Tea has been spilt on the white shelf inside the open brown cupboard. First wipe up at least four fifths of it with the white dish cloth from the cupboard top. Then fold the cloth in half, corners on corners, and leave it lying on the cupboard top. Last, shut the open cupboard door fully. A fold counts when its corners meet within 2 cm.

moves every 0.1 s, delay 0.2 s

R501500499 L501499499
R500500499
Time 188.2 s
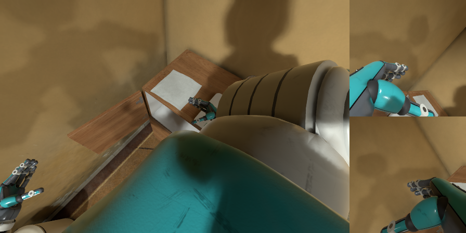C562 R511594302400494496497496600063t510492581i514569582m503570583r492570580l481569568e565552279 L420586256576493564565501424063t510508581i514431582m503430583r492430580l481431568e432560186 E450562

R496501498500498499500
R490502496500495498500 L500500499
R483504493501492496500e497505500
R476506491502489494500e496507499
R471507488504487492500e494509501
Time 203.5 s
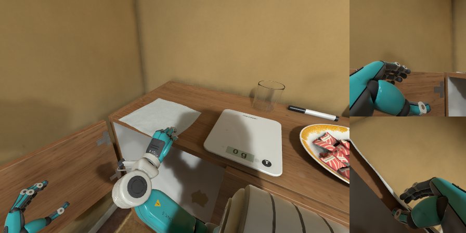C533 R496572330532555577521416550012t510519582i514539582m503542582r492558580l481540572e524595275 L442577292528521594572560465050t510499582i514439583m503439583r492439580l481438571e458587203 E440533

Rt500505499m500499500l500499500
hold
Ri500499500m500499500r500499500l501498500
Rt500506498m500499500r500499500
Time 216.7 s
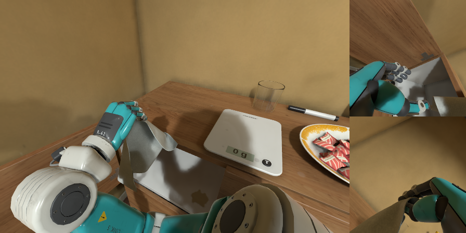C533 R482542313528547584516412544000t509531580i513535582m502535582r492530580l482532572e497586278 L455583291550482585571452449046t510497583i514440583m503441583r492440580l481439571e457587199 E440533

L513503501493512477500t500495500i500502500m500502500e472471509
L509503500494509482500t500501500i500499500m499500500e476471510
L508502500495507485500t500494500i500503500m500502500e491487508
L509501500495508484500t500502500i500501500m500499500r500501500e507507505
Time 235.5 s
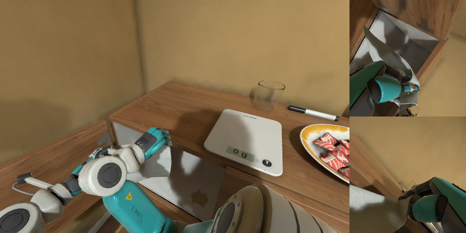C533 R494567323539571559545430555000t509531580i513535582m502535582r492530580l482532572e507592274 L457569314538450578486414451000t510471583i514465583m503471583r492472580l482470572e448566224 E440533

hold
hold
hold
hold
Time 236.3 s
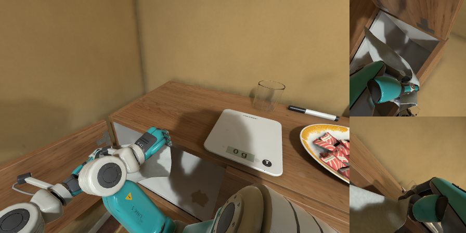C533 R494567323539571559545430555000t509531580i513535582m502535582r492530580l482532572e507592274 L457569314538450578486414451000t510471583i514465583m503471583r492472580l482470572e448566224 E440533

hold
hold
hold
hold
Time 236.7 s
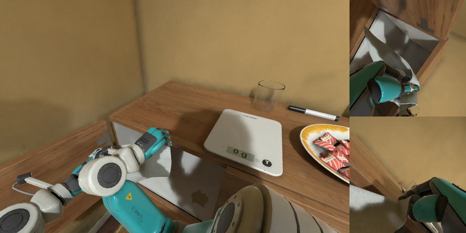C533 R494567323539571559545430555000t509531580i513535582m502535582r492530580l482532572e507592274 L457569314538450578486414451000t510471583i514465583m503471583r492472580l482470572e448566224 E440533

hold
hold
hold
hold
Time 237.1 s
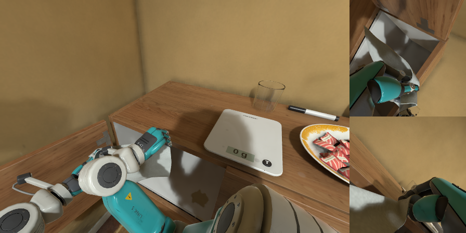C533 R494567323539571559545430555000t509531580i513535582m502535582r492530580l482532572e507592274 L457569314538450578486414451000t510471583i514465583m503471583r492472580l482470572e448566224 E440533

hold
hold
hold
hold
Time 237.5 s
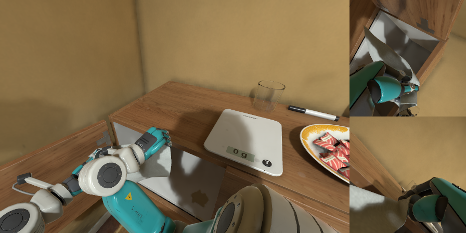C533 R494567323539571559545430555000t509531580i513535582m502535582r492530580l482532572e507592274 L457569314538450578486414451000t510471583i514465583m503471583r492472580l482470572e448566224 E440533

hold
hold
hold
hold
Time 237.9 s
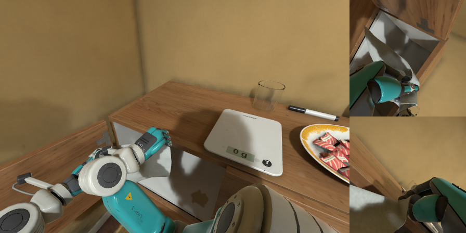C533 R494567323539571559545430555000t509531580i513535582m502535582r492530580l482532572e507592274 L457569314538450578486414451000t510471583i514465583m503471583r492472580l482470572e448566224 E440533

hold
hold
hold
hold
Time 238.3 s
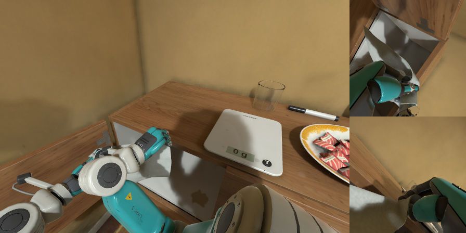C533 R494567323539571559545430555000t509531580i513535582m502535582r492530580l482532572e507592274 L457569314538450578486414451000t510471583i514465583m503471583r492472580l482470572e448566224 E440533

hold
hold
hold
hold
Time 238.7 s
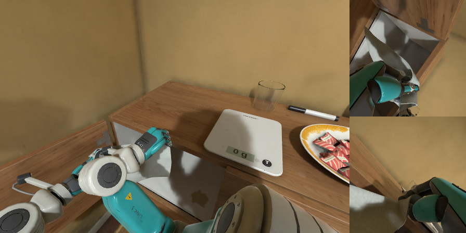C533 R494567323539571559545430555000t509531580i513535582m502535582r492530580l482532572e507592274 L457569314538450578486414451000t510471583i514465583m503471583r492472580l482470572e448566224 E440533

hold
hold
hold
hold
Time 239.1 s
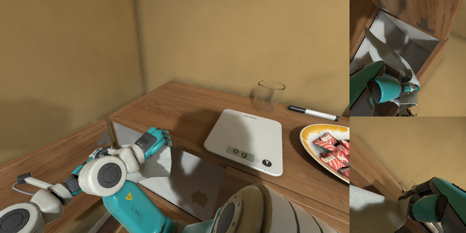C533 R494567323539571559545430555000t509531580i513535582m502535582r492530580l482532572e507592274 L457569314538450578486414451000t510471583i514465583m503471583r492472580l482470572e448566224 E440533

hold
hold
hold
hold
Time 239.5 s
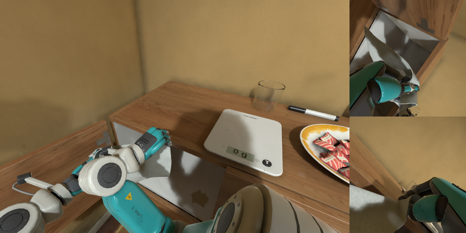C533 R494567323539571559545430555000t509531580i513535582m502535582r492530580l482532572e507592274 L457569314538450578486414451000t510471583i514465583m503471583r492472580l482470572e448566224 E440533

hold
hold
hold
hold
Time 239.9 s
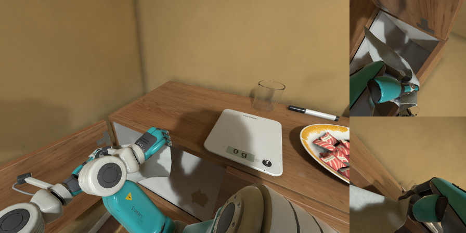C533 R494567323539571559545430555000t509531580i513535582m502535582r492530580l482532572e507592274 L457569314538450578486414451000t510471583i514465583m503471583r492472580l482470572e448566224 E440533

hold
hold
hold
hold
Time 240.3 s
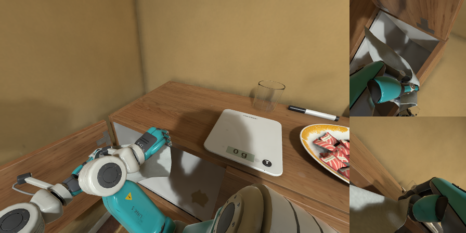C533 R494567323539571559545430555000t509531580i513535582m502535582r492530580l482532572e507592274 L457569314538450578486414451000t510471583i514465583m503471583r492472580l482470572e448566224 E440533

hold
hold
hold
hold
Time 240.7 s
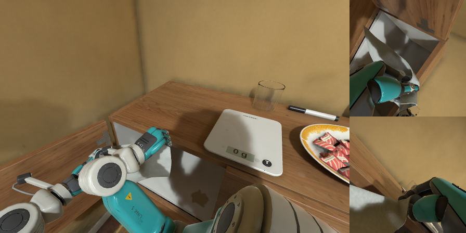C533 R494567323539571559545430555000t509531580i513535582m502535582r492530580l482532572e507592274 L457569314538450578486414451000t510471583i514465583m503471583r492472580l482470572e448566224 E440533

hold
hold
hold
hold
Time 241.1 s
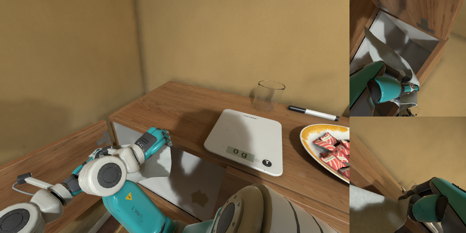C533 R494567323539571559545430555000t509531580i513535582m502535582r492530580l482532572e507592274 L457569314538450578486414451000t510471583i514465583m503471583r492472580l482470572e448566224 E440533

hold
hold
hold
hold
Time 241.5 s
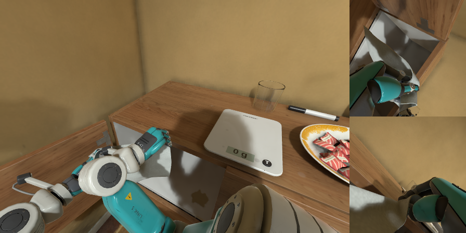C533 R494567323539571559545430555000t509531580i513535582m502535582r492530580l482532572e507592274 L457569314538450578486414451000t510471583i514465583m503471583r492472580l482470572e448566224 E440533

hold
hold
hold
hold
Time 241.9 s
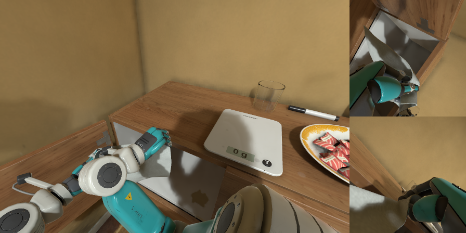C533 R494567323539571559545430555000t509531580i513535582m502535582r492530580l482532572e507592274 L457569314538450578486414451000t510471583i514465583m503471583r492472580l482470572e448566224 E440533

hold
hold
hold
hold
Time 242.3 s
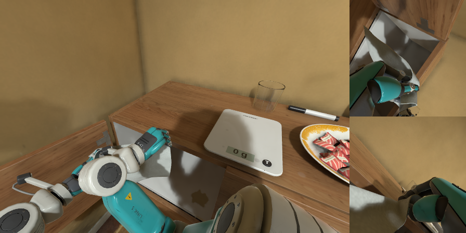C533 R494567323539571559545430555000t509531580i513535582m502535582r492530580l482532572e507592274 L457569314538450578486414451000t510471583i514465583m503471583r492472580l482470572e448566224 E440533

hold
hold
hold
R501503499e497504498 L500504498e502507501
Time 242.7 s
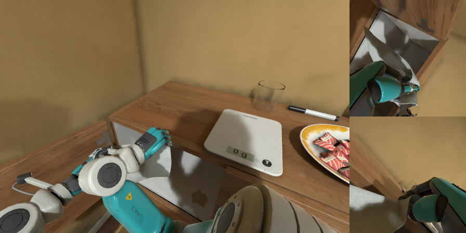C533 R494567323539571559545430555000t509531580i513535582m502535582r492530580l482532572e507592274 L457569314538450578486414451000t510471583i514465583m503471583r492472580l482470572e448566224 E440533

R500510499e494511492 L500511498e503517501
R500516499e492518489 L500518498499500499500e503526501
R501522499e493522488 L500523498e504531501
R501526499e495523488 L500526498e504532501
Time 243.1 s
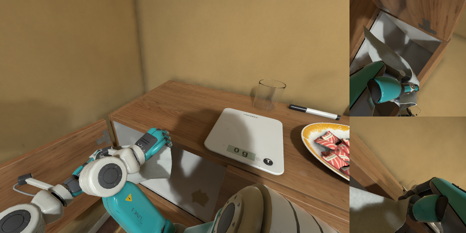C533 R491566324540571558546430554000t509531580i513535582m502535582r492530580l482532572e502590273 L454568315540450577485414451000t510471583i514465583m503471583r492472580l482470572e444566226 E440533

R501523499e495522491 L500523498e502529501
R501520499e494521494 L501520498e500526501
R501519499e494521495 L501519498e500526501
R501519498e494521495 L500519498e500526501
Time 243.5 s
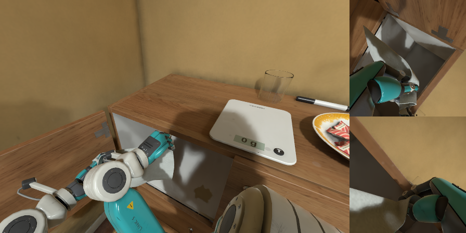C533 R495569319539571558545430555000t509531580i513535582m502535582r492530580l482532572e505592264 L458571310538450578485414452000t510471583i514465583m503471583r492472580l482470572e450571221 E440533

R501518499e494521496 L500519498e500526501
R501520499e494521496 L500520498e500526501
R501520499e494521495 L501520498e500526501
R501520499e494520495 L501520498e501527501
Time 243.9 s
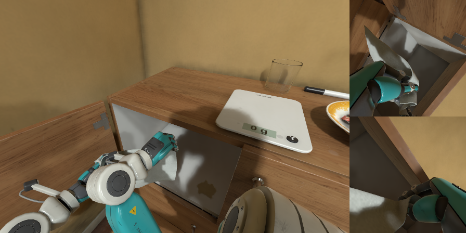C533 R497568321540571558546430555000t509531580i513535582m502535582r492530580l482532572e504591263 L460570312539450578485414452000t510471583i514465583m503471583r492472580l482470572e451572223 E440533

R501518499e493520495 L501518498e501526501
R501516499e491519495 L501515498e501526502
R501511499e488517497 L501511498501500501500e500525502
R501505499e490509497 Le503517502
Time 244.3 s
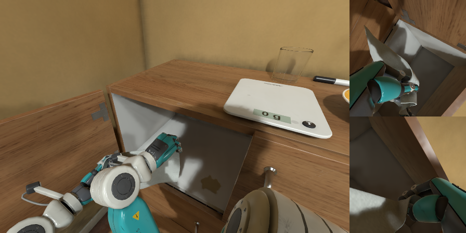C533 R498566318540571558546430555000t509531580i513535582m502535582r492530580l482532572e503590257 L461569309539450577484414452000t510471583i514465583m503471583r492472580l482470572e452573220 E440533

Re495502497
R502499499
hold
hold
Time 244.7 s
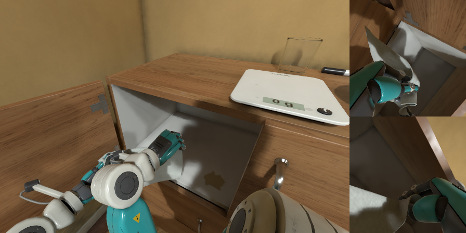C534 R499568316540571558546430554000t509531580i513535582m502535582r492530580l482532572e500593255 L462570308540450577485414452000t510471583i514465583m503470583r492472580l482470572e453579220 E440533

hold
hold
hold
hold
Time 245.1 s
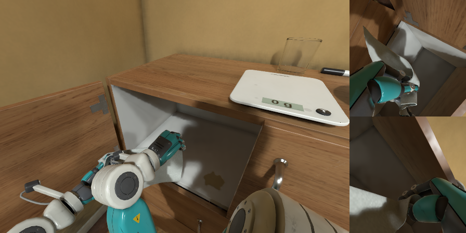C533 R500563316540571558546430555000t509531580i513535582m502535582r492530580l482532572e501587254 L463565308539450577485414451000t510471583i514465583m503470583r492472580l482470572e454573219 E440533

hold
hold
hold
hold
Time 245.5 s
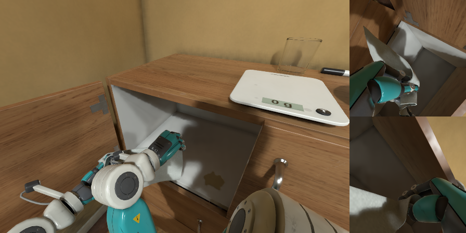C533 R500563316540571558546430555000t509531580i513535582m502535582r492530580l482532572e501587254 L463565308539450577485414451000t510471583i514465583m503470583r492472580l482470572e454573219 E440533

hold
hold
hold
hold
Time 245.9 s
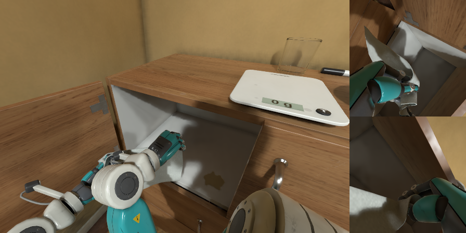C533 R500563316540571558546430555000t509531580i513535582m502535582r492530580l482532572e501587254 L463565308539450577485414451000t510471583i514465583m503470583r492472580l482470572e454573219 E440533

hold
hold
hold
hold
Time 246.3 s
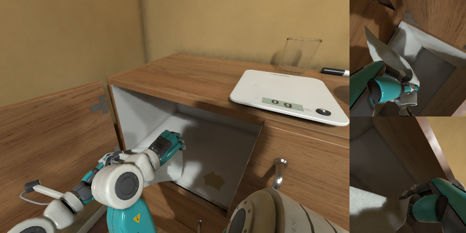C533 R500563316540571558546430555000t509531580i513535582m502535582r492530580l482532572e501587254 L463565308539450577485414451000t510471583i514465583m503470583r492472580l482470572e454573219 E440533

hold
hold
hold
hold
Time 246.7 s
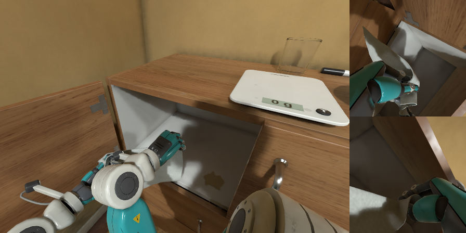C533 R500563316540571558546430555000t509531580i513535582m502535582r492530580l482532572e501587254 L463565308539450577485414451000t510471583i514465583m503470583r492472580l482470572e454573219 E440533

hold
hold
hold
hold
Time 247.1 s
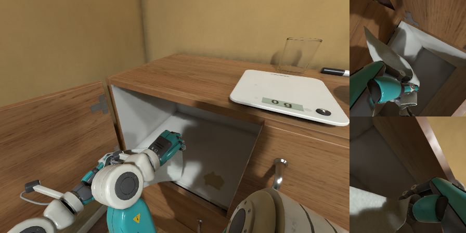C533 R500563316540571558546430555000t509531580i513535582m502535582r492530580l482532572e501587254 L463565308539450577485414451000t510471583i514465583m503470583r492472580l482470572e454573219 E440533

hold
hold
hold
hold
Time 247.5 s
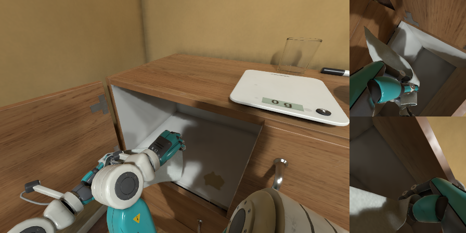C533 R500563316540571558546430555000t509531580i513535582m502535582r492530580l482532572e501587254 L463565308539450577485414451000t510471583i514465583m503470583r492472580l482470572e454573219 E440533

hold
hold
hold
hold
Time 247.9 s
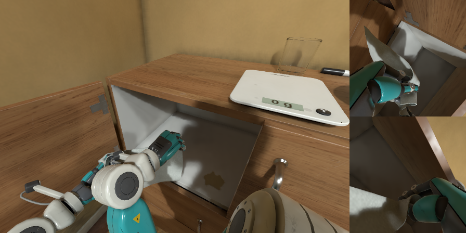C533 R500563316540571558546430555000t509531580i513535582m502535582r492530580l482532572e501587254 L463565308539450577485414451000t510471583i514465583m503470583r492472580l482470572e454573219 E440533

hold
hold
hold
hold
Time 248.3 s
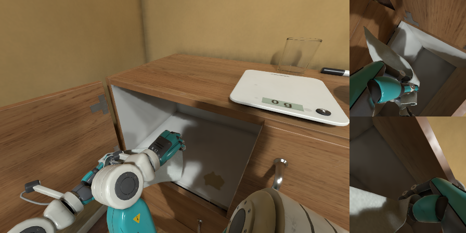C533 R500563316540571558546430555000t509531580i513535582m502535582r492530580l482532572e501587254 L463565308539450577485414451000t510471583i514465583m503470583r492472580l482470572e454573219 E440533

hold
hold
hold
hold
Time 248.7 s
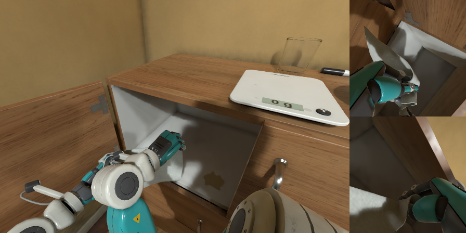C533 R500563316540571558546430555000t509531580i513535582m502535582r492530580l482532572e501587254 L463565308539450577485414451000t510471583i514465583m503470583r492472580l482470572e454573219 E440533

hold
hold
hold
hold
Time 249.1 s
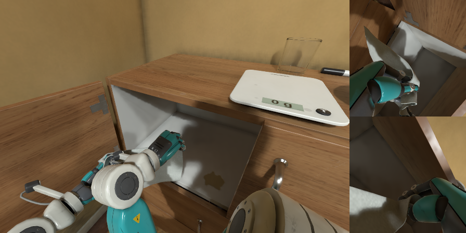C533 R500563316540571558546430555000t509531580i513535582m502535582r492530580l482532572e501587254 L463565308539450577485414451000t510471583i514465583m503470583r492472580l482470572e454573219 E440533

hold
hold
hold
hold
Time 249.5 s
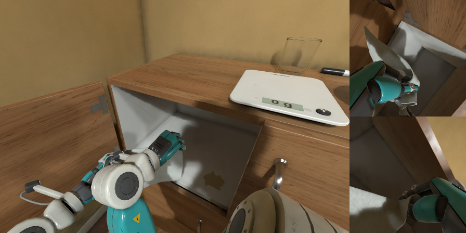C533 R500563316540571558546430555000t509531580i513535582m502535582r492530580l482532572e501587254 L463565308539450577485414451000t510471583i514465583m503470583r492472580l482470572e454573219 E440533

hold
hold
hold
hold
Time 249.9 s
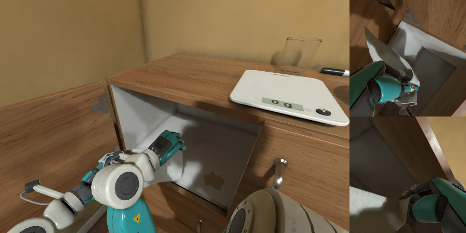C533 R500563316540571558546430555000t509531580i513535582m502535582r492530580l482532572e501587254 L463565308539450577485414451000t510471583i514465583m503470583r492472580l482470572e454573219 E440533

R512500511499498501500e509505516 L513499507499500500500e501496508
R523500524499495501500e520508531 L525499515e502490515
R529500529499494501500e528507536 L530499518498500501500e503486518
R528500528498495501500e531504535 L531499517e504484519
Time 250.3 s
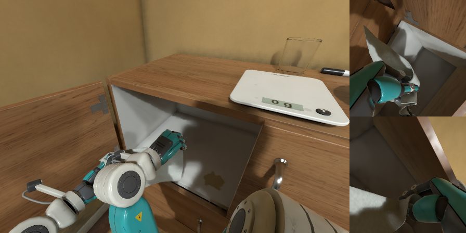C533 R502563318539571558545430555000t509531580i513535582m502535582r492530580l482532572e502588257 L465565309539450577485414452000t510471583i514465583m503470583r492472580l482470572e455573220 E440533

R527500526498496501500e534500532 L531500515498500501500e504482519
R527500524499496501500e534498527 L531500512498500501500e505482518
R527500521499497500500e528497518 L533500507498500502500e509490514
R526500519499498500500e521497511 L535499503497500502500e517502510
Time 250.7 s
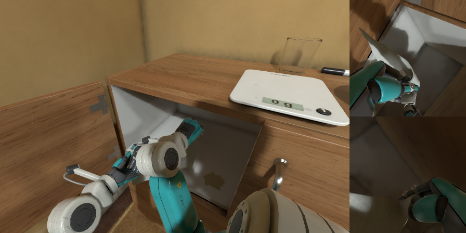C533 R513563330533573559542432561000t509531580i513535582m502535582r492530580l482532572e515590271 L477565317540453579486412454000t510471583i514465583m503470583r492472580l482470572e456566228 E440533

R526500518500499500500 L536499501497500501500
R524501516 L532499500498500501500
R515501509 L520499499499500501500
hold
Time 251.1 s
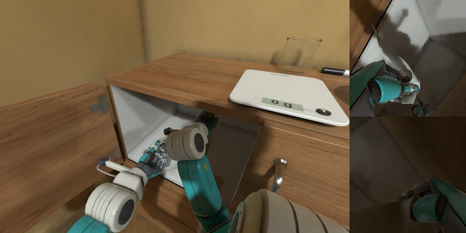C533 R524564339531574559540433563000t509531580i513535583m502535582r492530580l482532572e526589276 L491566320541457580488410458000t510471583i514465583m503470583r492472580l482470572e462566233 E440533

R501499499
hold
L501499498
hold
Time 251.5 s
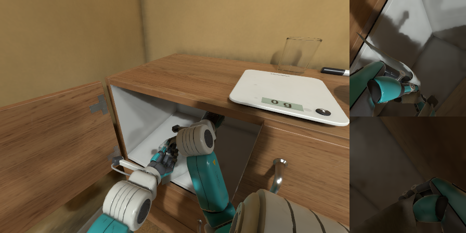C533 R527564342531574559540433563000t509531580i513536583m502536582r492530580l482532572e527589277 L496566320541458581489410459000t510471583i514465583m503470583r492472580l482470572e466568233 E440533

R500499499
R500499499500499499500
R500499499
R500499499500500500500
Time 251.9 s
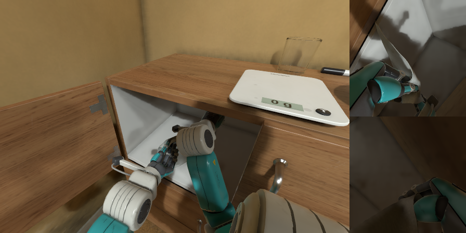C533 R527564342531574559540433563000t509531580i513536583m502536582r492530580l482532572e527589277 L496566320541458581489410459000t510471583i514465583m503470583r492472580l482470572e466568233 E440533

hold
hold
R501499499
hold
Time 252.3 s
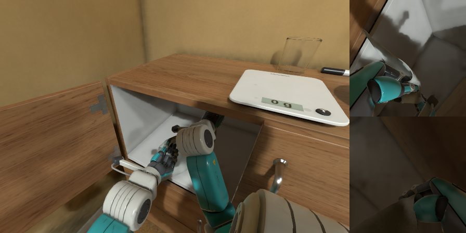C533 R527564342531574559539433563000t509531580i513536583m502536582r492530580l482532572e527589277 L496566320541458581489410459000t510471583i514465583m503470583r492472580l482470572e466568233 E440533

hold
hold
hold
hold
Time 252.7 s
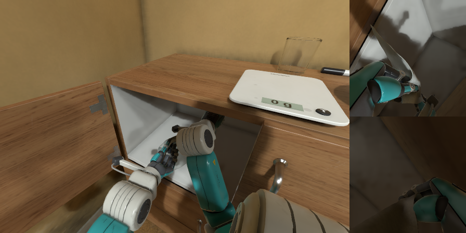C533 R527564342531574559539433563000t509531580i513536583m502536582r492530580l482532572e528589277 L496566320541458581489410459000t510471583i514465583m503470583r492472580l482470572e466568233 E440533

hold
hold
hold
hold
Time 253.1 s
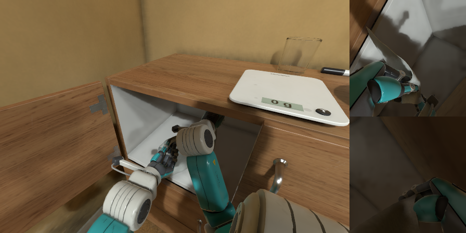C533 R527564342531574559539433563000t509531580i513536583m502536582r492530580l482532572e528589277 L496566320541458581489410459000t510471583i514465583m503470583r492472580l482470572e466568233 E440533

hold
hold
hold
hold
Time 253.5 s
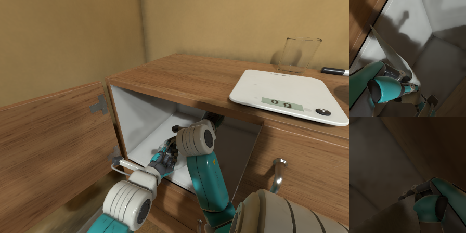C533 R527564342531574559539433563000t509531580i513536583m502536582r492530580l482532572e528589277 L496566320541458581489410459000t510471583i514465583m503470583r492472580l482470572e466568233 E440533

hold
hold
hold
hold
